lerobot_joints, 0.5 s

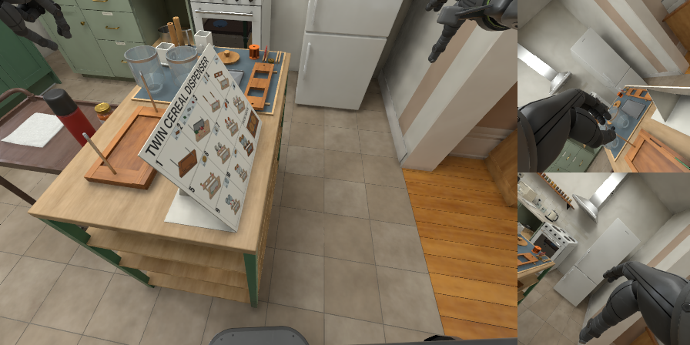R joints -20 120 30 116 54 -49 77, 570 -328 385, 49 -9 -87, 85 -15 50, 81, tips 13 -11 103, 20 89 104, 5 90 105, -8 34 56, -18 33 50. L joints 114 73 -91 96 102 -52 -9, 572 332 383, 36 -11 -93, -79 50 -36, 16, tips 13 -25 105, 20 -53 105, 5 -54 106, -8 -34 55, -18 -33 50. Torso joints 779. Base. Head -2 52. Camera 127 -1 561, 61 -2 -79, -4 -100 0
{"right_j1.pos": -19.8, "right_j2.pos": 120.1, "right_j3.pos": 30.1, "right_j4.pos": 115.9, "right_j5.pos": 54.0, "right_j6.pos": -48.7, "right_j7.pos": 77.0, "right_grip.pos": 100, "right_thumb_x.pos": 12.7, "right_thumb_y.pos": -10.6, "right_thumb_z.pos": 103.2, "right_index_x.pos": 19.9, "right_index_y.pos": 88.9, "right_index_z.pos": 104.3, "right_middle_x.pos": 5.2, "right_middle_y.pos": 89.6, "right_middle_z.pos": 105.3, "right_ring_x.pos": -8.2, "right_ring_y.pos": 33.7, "right_ring_z.pos": 55.6, "right_little_x.pos": -18.1, "right_little_y.pos": 33.0, "right_little_z.pos": 50.4, "left_j1.pos": 113.9, "left_j2.pos": 72.8, "left_j3.pos": -91.2, "left_j4.pos": 95.8, "left_j5.pos": 102.0, "left_j6.pos": -52.2, "left_j7.pos": -8.8, "left_grip.pos": 20, "left_thumb_x.pos": 12.9, "left_thumb_y.pos": -24.7, "left_thumb_z.pos": 104.6, "left_index_x.pos": 19.7, "left_index_y.pos": -53.2, "left_index_z.pos": 105.3, "left_middle_x.pos": 5.3, "left_middle_y.pos": -53.8, "left_middle_z.pos": 105.6, "left_ring_x.pos": -7.9, "left_ring_y.pos": -34.0, "left_ring_z.pos": 55.3, "left_little_x.pos": -17.7, "left_little_y.pos": -33.0, "left_little_z.pos": 50.1, "t1.pos": 778.5, "forward.pos": 0.0, "left.pos": 0.0, "turn_left.pos": 0.0, "pan.pos": -2.0, "tilt.pos": 52.2}

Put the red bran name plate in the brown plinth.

{"right_j1.pos": -20.1, "right_j2.pos": 120.3, "right_j3.pos": 30.2, "right_j4.pos": 115.8, "right_j5.pos": 54.0, "right_j6.pos": -48.6, "right_j7.pos": 77.2, "right_grip.pos": 100, "right_thumb_x.pos": 12.5, "right_thumb_y.pos": -10.3, "right_thumb_z.pos": 103.3, "right_index_x.pos": 20.0, "right_index_y.pos": 89.0, "right_index_z.pos": 104.3, "right_middle_x.pos": 4.8, "right_middle_y.pos": 89.6, "right_middle_z.pos": 105.3, "right_ring_x.pos": -8.2, "right_ring_y.pos": 33.7, "right_ring_z.pos": 55.4, "right_little_x.pos": -18.0, "right_little_y.pos": 33.0, "right_little_z.pos": 50.3, "left_j1.pos": 113.7, "left_j2.pos": 72.7, "left_j3.pos": -91.2, "left_j4.pos": 95.5, "left_j5.pos": 102.2, "left_j6.pos": -52.1, "left_j7.pos": -9.1, "left_grip.pos": 21, "left_thumb_x.pos": 12.9, "left_thumb_y.pos": -24.5, "left_thumb_z.pos": 104.6, "left_index_x.pos": 20.2, "left_index_y.pos": -52.9, "left_index_z.pos": 105.3, "left_middle_x.pos": 5.2, "left_middle_y.pos": -53.5, "left_middle_z.pos": 105.5, "left_ring_x.pos": -7.9, "left_ring_y.pos": -34.0, "left_ring_z.pos": 55.4, "left_little_x.pos": -17.5, "left_little_y.pos": -33.1, "left_little_z.pos": 50.2, "t1.pos": 778.5, "forward.pos": -20.5, "left.pos": -135.9, "turn_left.pos": 8.6, "pan.pos": -2.0, "tilt.pos": 52.2}
